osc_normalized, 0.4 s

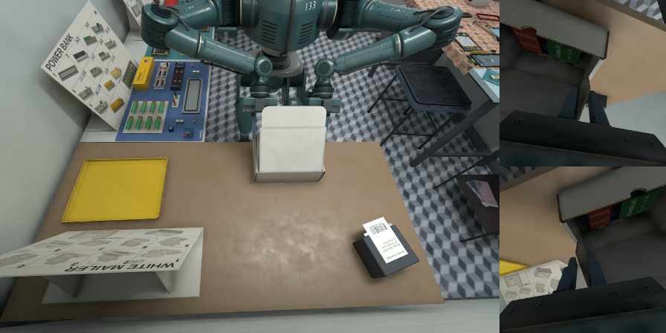R 451 -106 138, 70 -1 -71, 7 100 5, 22. L 449 103 134, 70 0 -72, -6 100 -6, 22. Base. Camera 928 -180 726, -51 5 -86, 4 100 4

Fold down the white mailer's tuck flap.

[-0.081, 0.003, 0.088, 0.000, 0.000, 0.000, 0.60, -0.080, 0.004, 0.084, 0.000, 0.000, 0.000, 0.60, 0.000, 0.000, 0.000]
